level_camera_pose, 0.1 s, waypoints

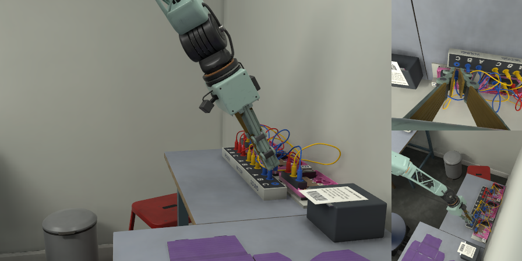R 181 288 983, 49 87 10, -19 0 98, 10. Base. Camera 385, 0 21 98, 100 0 0
R545572496549587510481500598010 B500500500

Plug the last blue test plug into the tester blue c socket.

R545573495549587509481500598000
